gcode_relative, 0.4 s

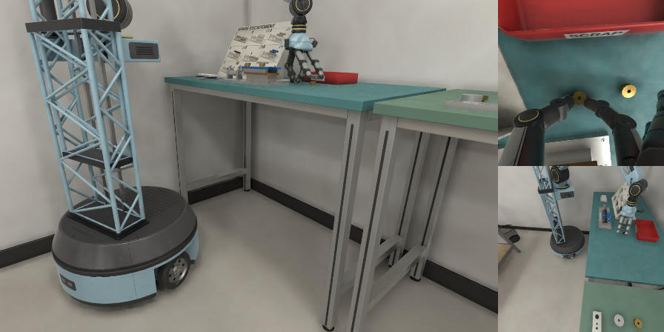R 497 -582 875, 0 0 -100, -54 -84 0, 14, tips 0 -23 175, 30 126 155, 0 14 177, -30 126 156. Base. Camera -734 -1065 951, 81 47 -35, 50 -86 1

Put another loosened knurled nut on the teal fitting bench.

G91 G1 X0.4 Y0.2 Z-1.3 A0.0 B0.0 C0.0 S0.0
